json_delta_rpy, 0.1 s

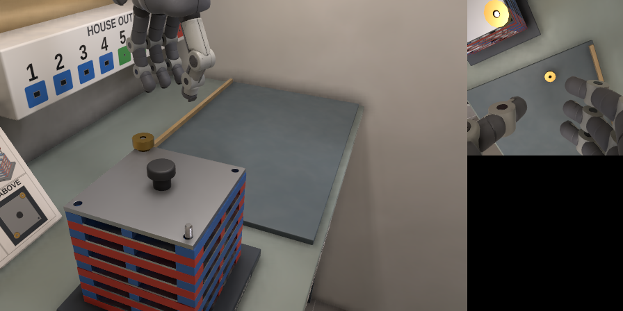R 687 74 234, 0 0 -100, 98 -21 0, 43, tips 0 -34 176, 30 31 178, 0 32 178, -30 31 178. Base. Camera 270 530 462, 47 -72 -51, -82 -57 4

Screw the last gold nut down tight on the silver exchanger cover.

{"arm": {"position": {"x": 1.1, "y": -3.8, "z": -20.0}, "rotation": {"roll": 0.0, "pitch": 0.0, "yaw": 4.4}}}
